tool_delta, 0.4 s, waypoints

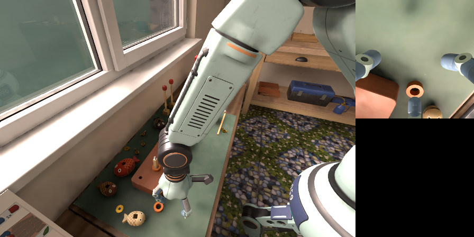R -8 523 240, 0 100 0, -48 0 -88, 77, tips 0 -53 147, 38 22 147, -37 21 147. Base. Camera 592, -1 63 78, 100 1 0

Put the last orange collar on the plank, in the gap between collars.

R485508493501501503474t500518500i490494500m509494500
